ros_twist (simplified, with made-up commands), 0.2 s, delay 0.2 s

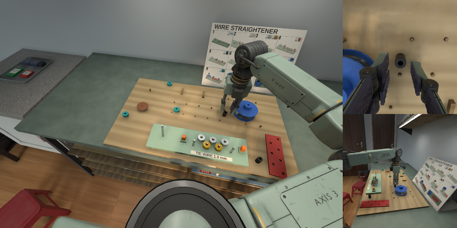R 706 -129 827, 0 0 -100, 1 100 0, 30. Base. Camera 231 16 1316, 62 13 -77, 21 -98 0

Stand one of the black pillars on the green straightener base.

twist: {linear: {x: 0.004, y: 0.000, z: -0.068}, angular: {x: 0.00, y: 0.00, z: 0.00}}
gripper: {position: 0.030}
cmd_vel: {linear: {x: 0.000, y: 0.000}, angular: {z: 0.00}}
